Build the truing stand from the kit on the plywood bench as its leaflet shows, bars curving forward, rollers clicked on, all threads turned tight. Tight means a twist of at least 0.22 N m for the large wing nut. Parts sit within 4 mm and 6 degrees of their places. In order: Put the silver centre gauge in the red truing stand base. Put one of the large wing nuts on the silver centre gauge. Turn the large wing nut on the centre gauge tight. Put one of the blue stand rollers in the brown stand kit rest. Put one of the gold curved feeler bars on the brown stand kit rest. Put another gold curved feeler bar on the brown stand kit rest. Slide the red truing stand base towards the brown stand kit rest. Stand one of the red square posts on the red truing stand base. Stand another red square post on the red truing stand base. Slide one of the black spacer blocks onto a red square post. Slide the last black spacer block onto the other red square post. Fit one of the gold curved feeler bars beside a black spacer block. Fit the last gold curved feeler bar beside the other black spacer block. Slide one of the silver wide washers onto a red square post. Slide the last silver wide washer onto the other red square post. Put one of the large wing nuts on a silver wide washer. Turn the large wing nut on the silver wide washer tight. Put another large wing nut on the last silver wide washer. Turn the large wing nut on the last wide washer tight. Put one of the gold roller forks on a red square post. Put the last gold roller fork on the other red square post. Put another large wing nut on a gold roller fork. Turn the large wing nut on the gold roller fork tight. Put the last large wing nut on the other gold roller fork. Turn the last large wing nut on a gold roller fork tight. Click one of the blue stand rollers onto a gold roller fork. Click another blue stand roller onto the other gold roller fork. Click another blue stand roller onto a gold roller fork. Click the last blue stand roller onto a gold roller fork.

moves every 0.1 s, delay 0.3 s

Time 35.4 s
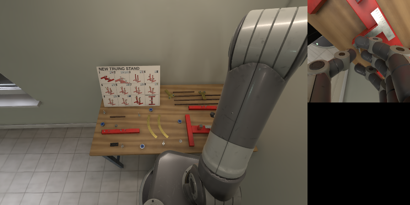C557 R598691317500600499568501574008t500483676i530501672m500514678r470502672e551536301

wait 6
R500510500
R501519501501500500500
R501519501
R500514500
R499509499
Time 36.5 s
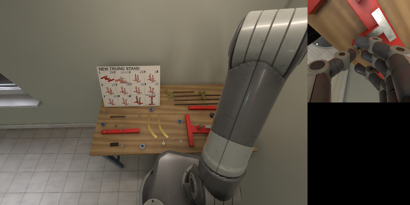C557 R598694317500600499568501574007t500483676i530501672m500514678r470502672e553537303

R500505500501503499500
R501503500500521499500
R501502500500541500500
R501502501500550500500
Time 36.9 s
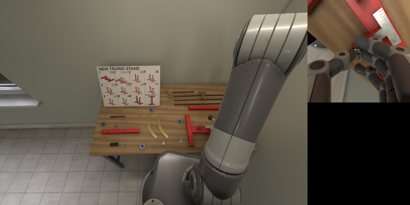C557 R598700317500600500568500573008t500483676i530501672m500515678r470502672e558541307

R501501500500552500500t500501499m500498499e479511517
R501500501500552499500t500502499
R501501501500551499500t500504499m500497499
R501501500500551500500t500505498m500496499
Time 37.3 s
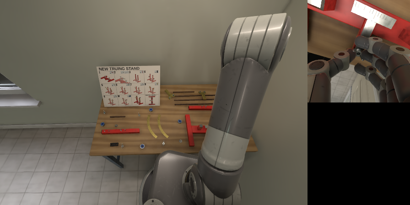C557 R598700317500600500598500522010t500482676i530501672m500515678r470502672e553543311

R501500500500552500500
R500500500500552499500
R500501500500551499500
R501500500500551500500t500501501m500499500e477520515
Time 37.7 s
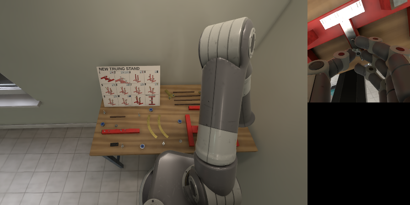C557 R598700316499600500585500447009t500482676i530501672m500515678r470502672e544549318

R501500500500552500500t500502501
R500501500500552499500m500499499
R500501500500552499500t500504500m500498499
R500501500500551500500t500505499m500497498
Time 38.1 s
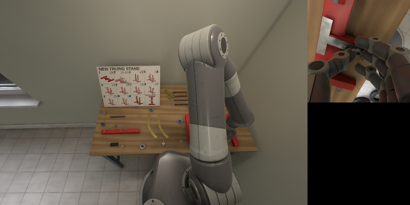C557 R598700316500600500523500403010t500482676i530501672m500515678r470502672e534556324

R500501500500549500500t500505498m500496498
R499501499500535500500
R499501499500519500500
R500500499500508501500
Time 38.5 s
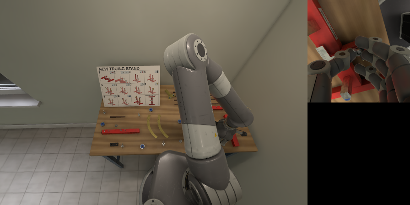C557 R598700316500600500449500414009t500483677i530501672m500516678r470502672e526564328

hold
hold
R500500500500485500500
R500497500500471500500
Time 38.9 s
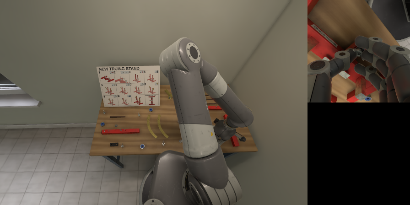C557 R598700317500600500428500430009t500484676i530501672m500516678r470502672e523568330

R500490500500474500500
R500484500500483500500t500499500m500499501
R499482500500491500500
R500484500
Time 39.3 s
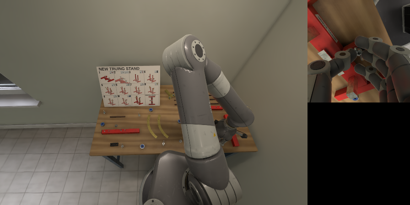C557 R598699317500600500449500414006t500485676i530501672m500514677r470502672e525565329

R501490500
R500495500
R500498500
hold
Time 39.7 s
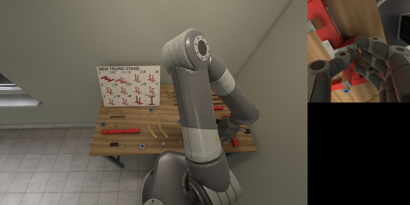C557 R598692317500600500459500409007t500484676i530501672m500515679r470502672e524558323

hold
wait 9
R500501499500476500500
R500503499500453500500
R501503499500445500500
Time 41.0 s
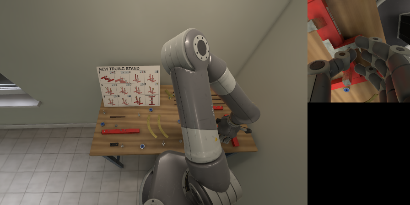C557 R598691317500600500459500409007t500484676i530501672m500515679r470502672e523558322

R501503499500445500500
R501503500500445500500
R501503501500444500500
R501503501501445500500
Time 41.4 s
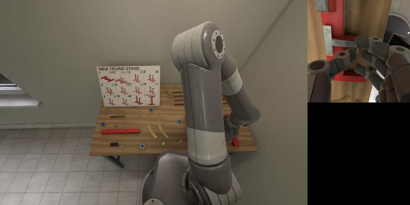C557 R598692316500600500514500401007t500484676i530501672m500515679r470502672e530551318

R500503501501445500500
R500503500500445500500
R500503501500445500500e521492489
R500503501500445500500
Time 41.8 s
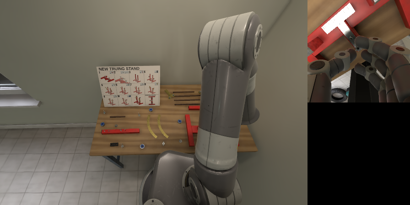C557 R598694316500600500584500445007t500484676i530501672m500515679r470502672e543543311

R500503500500445500500
R500503500500445500500
R500503501500449500500
R500507501500469500500
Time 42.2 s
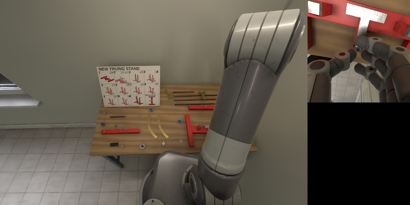C557 R598696317500600500596500527007t500484676i530501672m500515679r470502672e553539305

R499511500500489501500
R500509500
R500505500500503500500
R500503500500513499500
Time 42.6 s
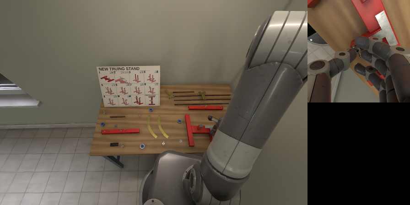C557 R598698317500600500557500582007t500484676i530501672m500515679r470502672e561538302

R501502500500524500500
R501502501501529500500m500500499
R501501501501529500500t500502499m500499498e490504509
R500501501500523500500t500504499
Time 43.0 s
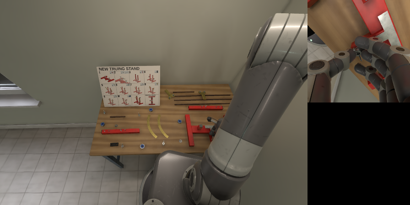C557 R598700317500600500562500579008t500483676i530501672m500515679r470502672e563539304

R500501501500515499500t500505498
R501501501500508499500t500506498m500498499
Rm500498500
R501500502500501500500
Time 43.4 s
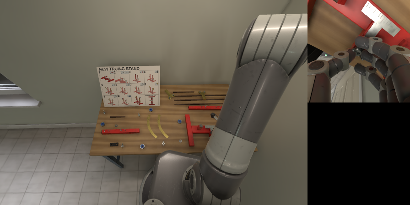C557 R598700317500600500587500549009t500482676i530501672m500515677r470502672e559541307

hold
hold
R501500501500485500500
R500497501500471500500
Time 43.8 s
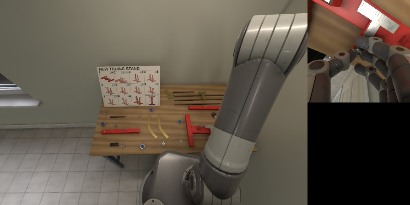C557 R598700316500600500590500544009t500483676i530501672m500515678r470502672e558541307

R500490501501474500500
R500484500501483500500t500499501m500499501
R500482500500492500500t500496502
R500484500t500496501m500501500
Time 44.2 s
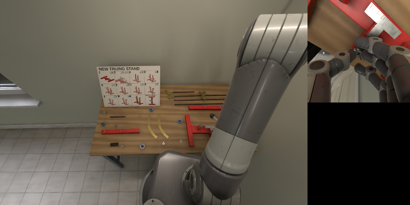C557 R598700317500600500578500562007t500484675i530501672m500515678r470502672e560540305

R500490500t500498500
R500495500
R500498500
hold
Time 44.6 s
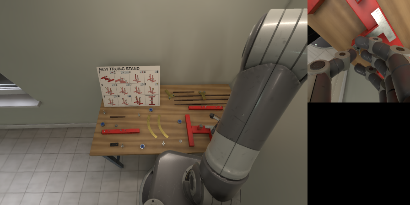C557 R598693317500600501567499574007t500483676i530501672m500514678r470502672e557535299

hold
hold
hold
hold
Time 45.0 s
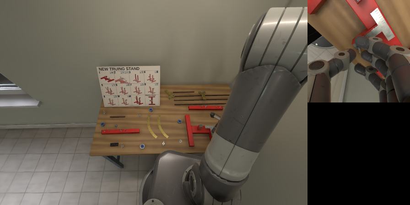C557 R598691317500600500568500574008t500483676i530501672m500515678r470502672e555535298

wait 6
R500510500
R500520500
R501520501
R501514500
R500508499
R500505500500503500500
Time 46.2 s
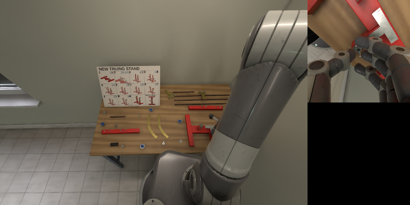C557 R598697317500600500568500574008t500483676i530501672m500515678r470502672e558537301

R500503501500521500500t500501500
R500501500500541500500m500500501
R501501500500550500500t500502501m500499501
R501501500500552500500t500503500
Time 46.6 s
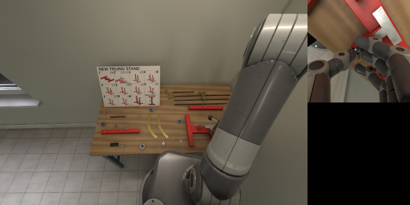C557 R598700317500600500572500569009t500482676i530501672m500515678r470502672e562540305

R501501500500552499500t500505500m500497500e477510515
R500501500500552499500t500506499m500496499
R500501500500552500500t500507498m500496498
R501501500500552500500
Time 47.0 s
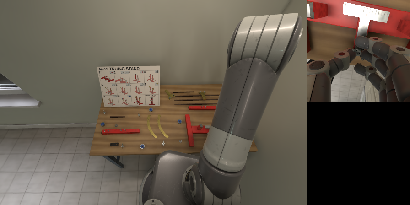C557 R598700316499600500600501502010t500482677i530501672m500515679r470502672e556542309

R501501500500552500500
R501501499499552499500
R501501499499551500500
R500501499500552500500
